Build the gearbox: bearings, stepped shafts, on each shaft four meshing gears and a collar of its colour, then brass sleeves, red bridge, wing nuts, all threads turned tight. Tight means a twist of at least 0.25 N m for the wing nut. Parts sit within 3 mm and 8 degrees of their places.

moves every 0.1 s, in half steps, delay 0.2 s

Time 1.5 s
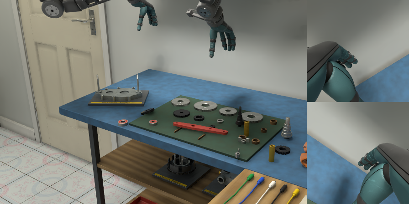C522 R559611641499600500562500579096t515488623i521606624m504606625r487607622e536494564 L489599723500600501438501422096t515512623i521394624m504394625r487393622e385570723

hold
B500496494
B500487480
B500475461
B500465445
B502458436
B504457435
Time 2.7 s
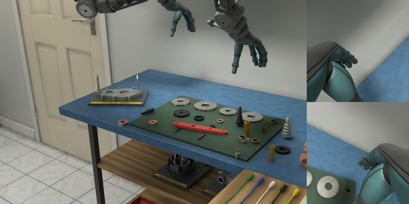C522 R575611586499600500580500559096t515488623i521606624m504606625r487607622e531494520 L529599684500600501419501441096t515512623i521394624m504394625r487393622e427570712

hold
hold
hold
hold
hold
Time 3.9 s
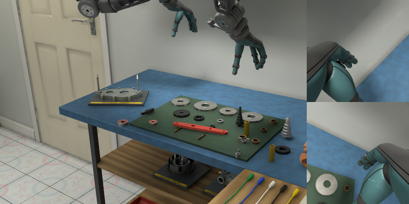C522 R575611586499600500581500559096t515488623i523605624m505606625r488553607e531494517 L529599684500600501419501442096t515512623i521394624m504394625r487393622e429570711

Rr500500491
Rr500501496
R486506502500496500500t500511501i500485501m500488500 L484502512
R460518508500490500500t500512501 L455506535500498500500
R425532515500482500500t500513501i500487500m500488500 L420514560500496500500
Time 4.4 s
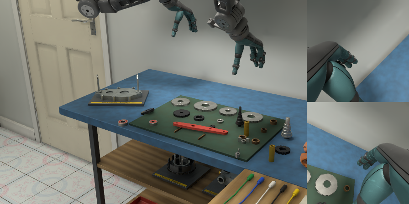C522 R575611586499600500581500559096t515488623i524605624m506606625r490540567e531494517 L529599684501600501419501442096t515512623i521394624m504394625r487393622e429570711

R399542521500476500500t500512500i500490500m500488500 L397518578500494500500e388492558
R387548523500472500500t500513500i500490500m500488500 L386518585500494500500e373478563
R381550523500470500500t500511500i500495500m500489500 L381518590500494500500e366464563
R380550522500470500500t500504500i500496500m500495500 L380518588501494502500e366450557
R381550523500470500500i500499500m500499500 L382518587501494502500e368434554
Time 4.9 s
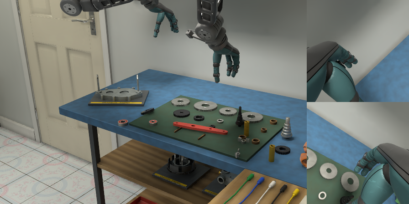C522 R553620590499600500568500573059t515509624i524582626m506585625r490541567e529500515 L507603700501600501421501439096t515512623i521394624m504394625r487393622e408569722

R381550523500470500500t500509499i499493499m500496499r500500498 L383518589e371414550
R381552523500470500500t500502500i500499500m500499500r500500499 L381520590500496500500e377394549
R381550523500470500500t500510499i500495500m500494499r500500499 L381518590500494500500e392376547
R382550523500470500500t500497500i500503500m500501500r500500501 L383516589500494500500e410360543
R382550523498470501500i500502500 L383516589500494500500e430346540
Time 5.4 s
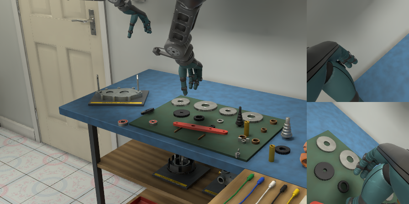C522 R523633596500600500547500588047t515516624i523578625m506580625r490541565e523516513 L477607722501600501424501435096t515512623i521394624m504394625r487393622e374550735

R381550521498470501500 L383518589500494500500e455336537
R382550523500470500500 L383518589500494500500
R381550523500470500500 L383518589501494502500
R382550523500470500500 L382518587501494502500
R387548523500470500500 L383516589500494500500
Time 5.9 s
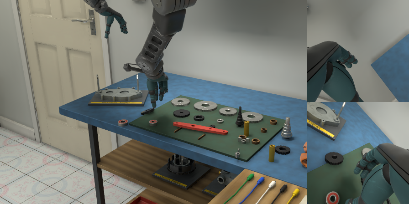C522 R493645602500600500522500598051t515514624i524580625m506580625r490541566e512535513 L447612744501600500427501432096t515512623i521394624m504394625r487393622e359512745

R407548518500474500500 L394516579
R439548511499482503500 L415512563500496500500
R473538504498490501500 L447508538
R494518501500496500500 L477504517
R497504499
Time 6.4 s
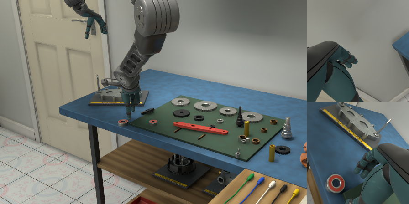C522 R470657606500600500501500600051t515514624i524580625m506580625r490541566e501550518 L422615764500600501430501429096t515512623i521394624m504394625r487393622e361489747

hold
hold
R480504500499500503500
R461510503 L500500500
R460518504
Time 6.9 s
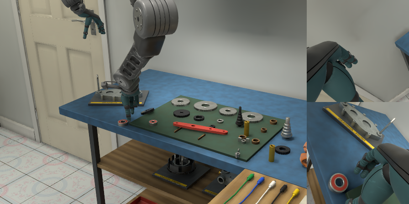C522 R470659606500600500500500600051t515514624i524580625m506580625r490541566e500552519 L420616765500600501430501429096t515512623i521394624m504394625r487393622e361488747

R477522502e485518510
R493526499
R498526501
R500518500498500501500
hold
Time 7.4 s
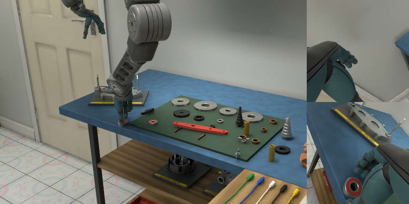C522 R463664607499600500500500600051t515514624i524580625m506580625r490541566e496556521 L420616765500600501430501429096t515512623i521394624m504394625r487393622e361488747

hold
hold
hold
R500496500t500505500i500495500m500496500
R500492500
Rt500505500i500495500m500496500
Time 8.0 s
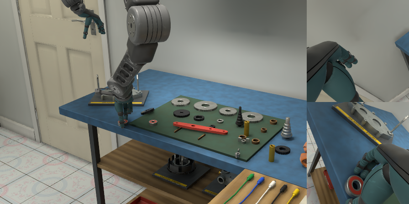C522 R463665607499600499500501600051t515514624i524580625m506580625r490541566e495557522 L420616765500600501430501429096t515512623i521394624m504394625r487393622e361488747

Rt500504500i500495500m500496500
Rt500503500i500495500m500496500
Rt500503500i500495500m500496500
Rt500503500i500495500m500496500
Rt500499500i500500499m500496500
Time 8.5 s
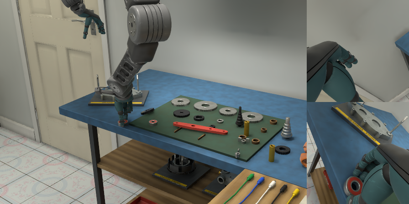C522 R463664607499600499500501600038t515520624i524573625m506574625r490541566e495556522 L420616765500600501430501429096t515512623i521394624m504394625r487393622e361488747

Ri500501500m500496500
Rt500504500i500497500m501500500
Rt501512498i499493499m500497499r500500498
Rt501513498r500500497
Rt501510498
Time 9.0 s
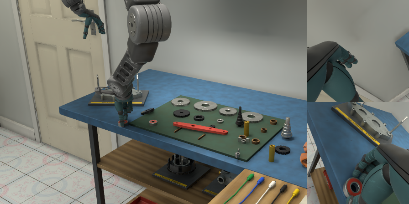C522 R463664607499600499500501600036t515520624i524571625m506570625r490541566e495556522 L420616765500600501430501429096t515512623i521394624m504394625r487393622e361488747

Rt501512498i499494499m500496499r500500497
Rt501514497i499492498m500495498r500500497
R501484502m500494498
R499456503t501515497i499491498m500493498r500500497
R500430518500502500500t501513497
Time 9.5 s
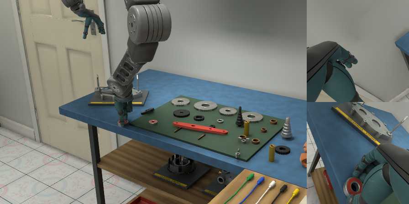C522 R463664607499600499500501600033t515522624i524570625m506570625r490541562e496556522 L420616765500600501430501429096t515512623i521394624m504394625r487393622e361488747

R497414546500504500500t501513497i499493499m500495499r500501497
R497414581500506500500t502514497i499492499m500495499r500501497
R494424605500506500500t502516495i499492498m500494498
R492436614500506500500t503519495i499490498m500492498r500501498
R494444618500506500500e491560569
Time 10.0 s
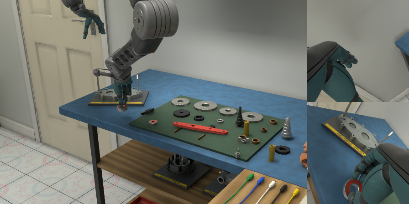C522 R463648615499600499503501600025t514526624i523566625m506567624r490541558e500554521 L420616765500600501430501429096t515512623i521394624m504394625r487393622e361488747

R494446618500506500500t502519495i499489498m500491498r500501499e487562579
R495444620500506500500i499490497e484562587
R495446620500506500500e477558595
R496452622500506500500e472554604
R495480611500506500500e472544600
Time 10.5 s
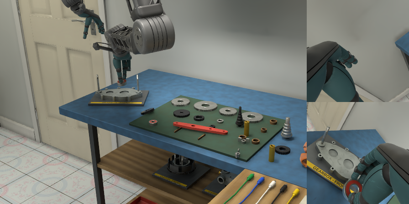C522 R461633644499600499508501600024t513526624i524564626m507566625r490543555e497569539 L420616765500600501430501429096t515512623i521394624m504394625r487393622e361488747

R495520588500506500500e475532583
R498554556
R500570524
R503574505502502499500
R501576497
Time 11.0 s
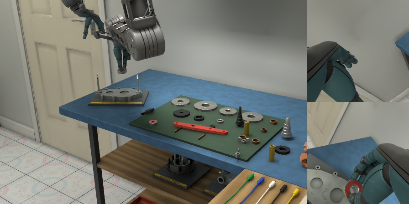C522 R460632669499600498513502599024t513525624i524564625m507565625r490543555e491578560 L420616765500600501430501429096t515512623i521394624m504394625r487393622e361488747

R499570498
R500562500t504521494m499493497
R499544498
R499522498
hold
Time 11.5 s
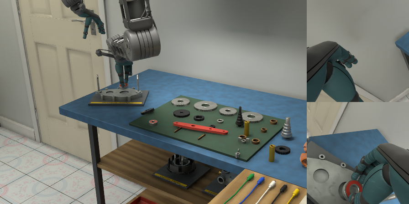C522 R460650670499600499513501599024t513525624i524564625m507565625r490543555e488579563 L420616765500600501430501429096t515512623i521394624m504394625r487393622e361488747

hold
R502502508490500502500
R502504514480498505500
R503504521477498507500e516504552
R501502515481498507500
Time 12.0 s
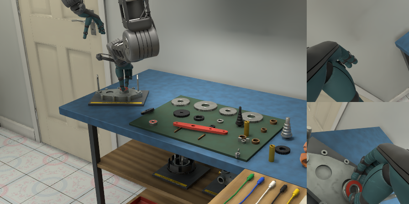C522 R460653669499600499513501599024t513525624i524564625m506565624r490543555e488580564 L420616765500600501430501429096t515512623i521394624m504394625r487393622e361488747

R499502507488500503500
hold
R500500500
hold
hold
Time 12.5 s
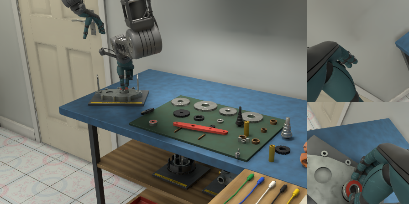C522 R460654672495599484512517598024t513525624i524564625m506565624r490543555e489580573 L420616765500600501430501429096t515512623i521394624m504394625r487393622e361488747

R502502499
R502506499498500501500
R502512499
R501512502
R499508503
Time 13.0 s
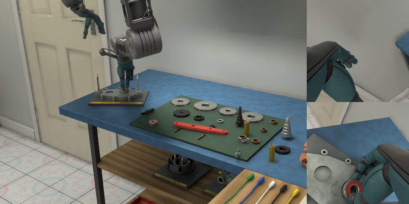C522 R461655672495598483512518598024t513525624i524564625m506565624r490543555e490580573 L420616765500600501430501429096t515512623i521394624m504394625r487393622e361488747

R500506500
hold
hold
hold
Rt503518495i499494498m500495498r500500501
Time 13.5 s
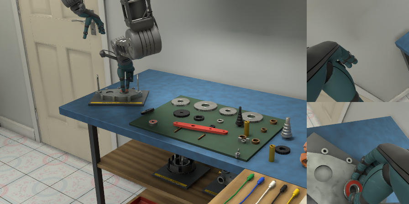C522 R461656672495598483512518598024t513525624i524563625m506565624r490543555e489581573 L420616765500600501430501429096t515512623i521394624m504394625r487393622e361488747

Rt502506498i499503500m500503500r500499505
Rt502493500i500513501m500512501r500498508
Rt501488500i501516501m500515501r500499507
Rt501486500i500517500r500499506
Rt500492500i500515500m501509501
Ri499512500m501507501
Ri500509500
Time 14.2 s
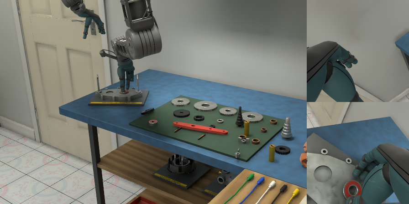C522 R461656672495598483512517598045t515516624i524575625m506577624r490541564e489580573 L420616765500600501430501429096t515512623i521394624m504394625r487393622e361488747

Rt500501500m500505501
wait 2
Ri501504501
R502490499
R501460497i501503501
R498426501i500499500m500500501
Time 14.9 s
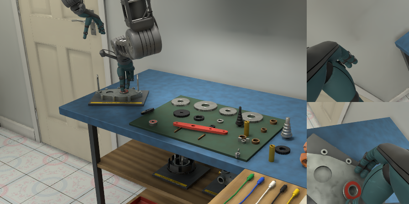C522 R461656672495599484512517598053t515514624i523583625m506581625r490540566e489581573 L420616765500600501430501429096t515512623i521394624m504394625r487393622e361488747

R498408501i500495500m500497500
R501400497500500500500i500495500e515496490
R505398491502500499500e518494487
R518416463504502498500e523490460
R536454421504504498500m500499500e532478414
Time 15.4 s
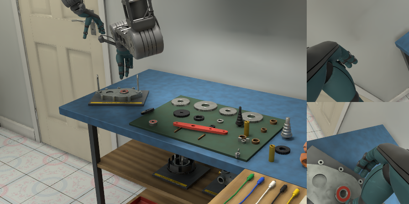C522 R461641672495598483512517598054t515514624i524583626m506582626r490541566e491580570 L420616765500600501430501429096t515512623i521394624m504394625r487393622e361488747

R552496385505506497500e541460376
R559522372505506497500
R558536375507506497500
R557540378507506497500
R556542376507506497500
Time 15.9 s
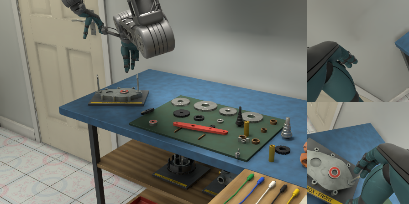C522 R470629652496599488516512598052t515514624i524581626m506580626r490541566e500572549 L420616765500600501430501429096t515512623i521394624m504394625r487393622e361488747

R557542378505506497500
R557542378505506497500
R557540378507506497500
R557542378507506497500e517416443
R554544381507506497500
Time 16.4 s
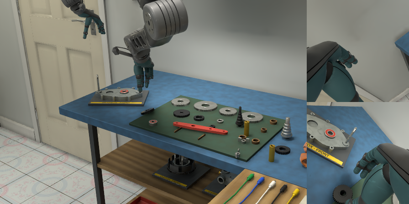C522 R484639622498600494521506597052t515514624i524581626m506580626r490541566e507551522 L420616765500600501430501429096t515512623i521394624m504394625r487393622e361488747

R546548405505504497500
R525554441504502498500
R511546477
R502526495502502499500
hold
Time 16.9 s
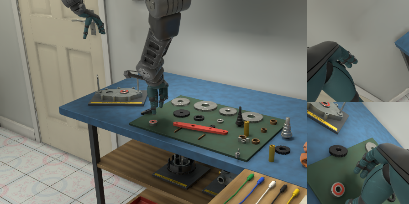C522 R496650596500600499525501597052t515514624i524581626m506580626r490541566e507537512 L420616765500600501430501429096t515512623i521394624m504394625r487393622e361488747

R502500499
hold
R499502503t500504500i500496500m500496500
R485512510t500505500i500497500m500497499
R475526516498500501500t500503500i500496500m500497500
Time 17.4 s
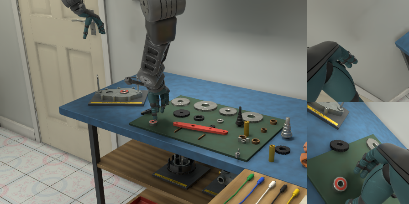C522 R497654596500600500526500597052t515514624i524581626m506580626r490541566e504539512 L420616765500600501430501429096t515512623i521394624m504394625r487393622e361488747

R475532518t500506499i499496499m500496499
R485530511t500499500i500499500m500500501
R494528505t500499500m500500501
R498526501m500501500
R498516501
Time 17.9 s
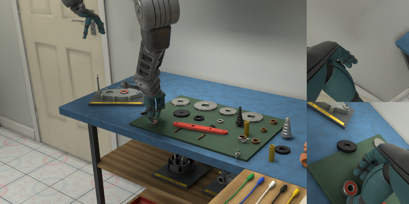C522 R492659599500600500526500597040t515520624i523575625m506575625r490541566e501545514 L420616765500600501430501429096t515512623i521394624m504394625r487393622e361488747

R500506500
hold
hold
R502496499t500505500i500494499m500495500
R502494499
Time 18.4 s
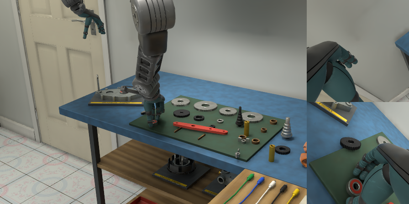C522 R492663599499600500526501597044t515517624i524576626m506576625r490541566e499548515 L420616765500600501430501429096t515512623i521394624m504394625r487393622e361488747

Ri500495500
Rt500504500i500496500m500495500
Ri500496500
Rt500503500i500495500m500495500
Rt500503500i500496500m500495500
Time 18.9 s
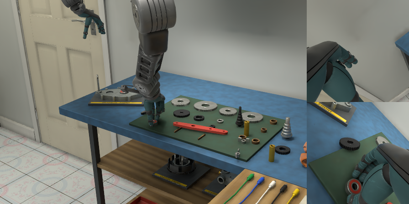C522 R492662599499600500526501597031t515523624i524569625m506570625r490541566e499547515 L420616765500600501430501429096t515512623i521394624m504394625r487393622e361488747

Rt500504500i500496500m500495500
Rt500501500i499500500m500499500
Rt500508498i499497499m500497498r500500499
Rt501516496i499493498m500494497r500500497
Rt502520494i499490497m500491496
Rr500500497
Rt502519495i498490497m499490497r500500497
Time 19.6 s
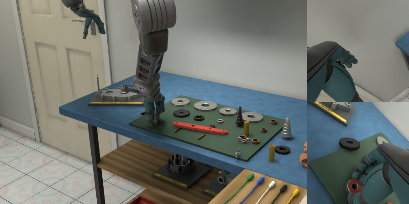C522 R492662599499600500526501597025t515526624i524566625m506565625r490541564e499547515 L420616765500600501430501429096t515512623i521394624m504394625r487393622e361488747

hold
R499484503r500500497
R496454506
R483434526500498500500t501517495i499491498r500501497
R463430557500496500500m500493497
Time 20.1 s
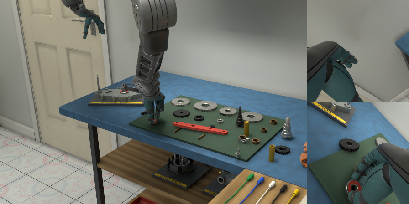C522 R492660599500600500526501597016t516531623i523563624m506562624r490541560e500547515 L420616765500600501430501429096t515512623i521394624m504394625r487393622e361488747

R444438587500494500500t501516495r500501498e510528526
R433450602r500501498e494552538
R432460608500494500500
R430464609501494502500
R430462609501494502500
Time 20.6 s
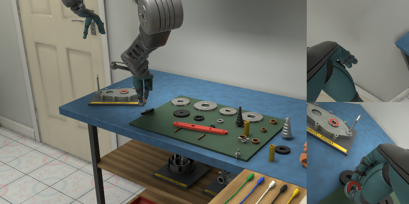C522 R481645617500600499523501597016t515530624i523562625m506562624r490542556e503549518 L420616765500600501430501429096t515512623i521394624m504394625r487393622e361488747

R432462608500496500500
R430462609500496500500e454572581
R430464609500494500500e454566590
R432464608500494500500e452560596
R432466608501494502500e446552601
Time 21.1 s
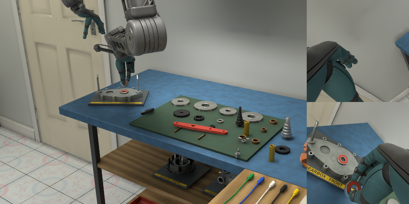C522 R463635644500600500518500598016t514530624i523562625m506562624r490542556e493567535 L420616765500600501430501429096t515512623i521394624m504394625r487393622e361488747

R433484605e446542601
R438510598502496499500e450530599
R453540573502496499500
R475562536
R494576507
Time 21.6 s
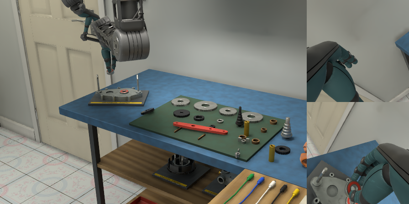C522 R447632670500600500514500599016t514530624i523562625m506562624r490542556e480579560 L420616765500600501430501429096t515512623i521394624m504394625r487393622e361488747

R504578498
R502572499
R500564500
R501548497
hold
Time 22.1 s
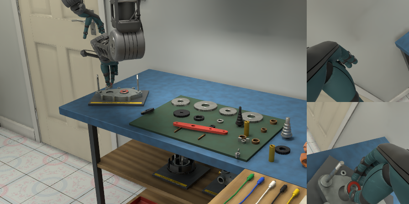C522 R445650673500600500513500599017t514530624i523562625m506562624r490542556e476581566 L420616765500600501430501429096t515512623i521394624m504394625r487393622e361488747

hold
R502500499
hold
R500500500497500499500
R502500504487500502500
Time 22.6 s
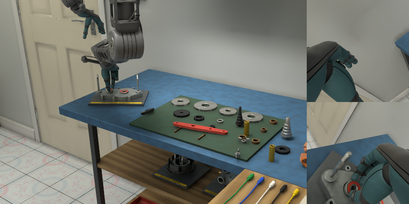C522 R445655673499600501513499599017t514530624i523562625m506562624r490542556e476581567 L420616765500600501430501429096t515512623i521394624m504394625r487393622e361488747

R502500508476498505500
R501500511469498506500
R500500509471498505500
R498498505
R500500500494500501500e504502514
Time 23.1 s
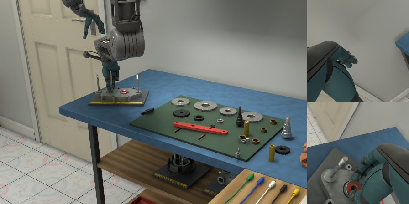C522 R445655674497599484512516598017t514530624i523562625m506562624r490542556e476581573 L420616765500600501430501429096t515512623i521394624m504394625r487393622e361488747

R499506498
R500512500
hold
hold
hold
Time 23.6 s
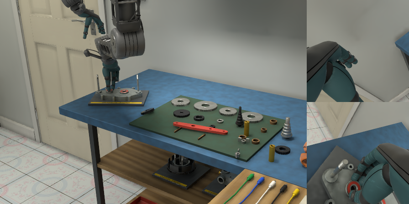C522 R445656674496598480512521597017t514530624i523562625m506562624r490542556e476582578 L420616765500600501430501429096t515512623i521394624m504394625r487393622e361488747

Rt502514496i499495499m500495498r500500501
Rt501503499i500503500m500503500r500499504
Rt501492501i500511501m501511501r500497507
R500502500t501487501i501514501m501514501r500497507
Rt500486501i501515501m500512501r500499506
Rt500493500i501514501m500509501r500501504
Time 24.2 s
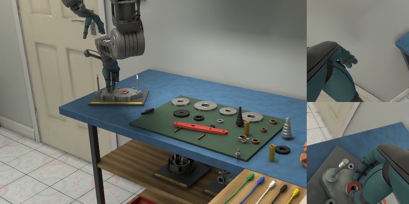C522 R445656674496598480512520597020t515530624i523564624m506565624r490541560e476582577 L420616765500600501430501429096t515512623i521394624m504394625r487393622e361488747

Ri501513501m500507501
Ri501512501m500506501
Ri501512501m500506501
hold
hold
Ri501511500
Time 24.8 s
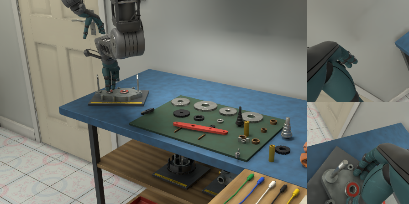C522 R445656674496598480512520597043t515517624i523574625m506576625r490540566e476582577 L420616765500600501430501429096t515512623i521394624m504394625r487393622e361488747

R502492499
R502462499i501510501m501503502
R500432500i500503501m500499501
R498412501i500493500m500497499
R506406495500504500500i499491500m500496499
R522402485500510500500e509498478
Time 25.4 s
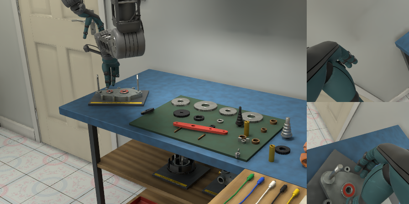C522 R445651674496598480512520597051t515517624i524586625m507581626r490541566e476582576 L420616765500600501430501429096t515512623i521394624m504394625r487393622e361488747

R549420463502518499500e520496457
R579450443502524499500i500499500e532492432
R602480425501526497500e540484412
R611496421503528496500e544476406
R611504421504528498500e544468406
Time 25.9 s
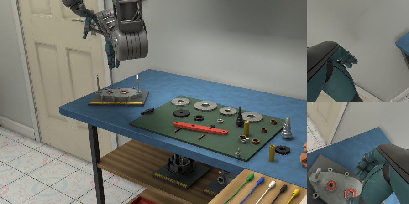C522 R454628668494598482523519596044t515517624i523577626m507576625r490541566e480581566 L420616765500600501430501429096t515512623i521394624m504394625r487393622e361488747

R611508421504528498500e543462409
R611508421503528496500e543456413
R609508422503528496500
R609508422503528496500
R609508422503526496500
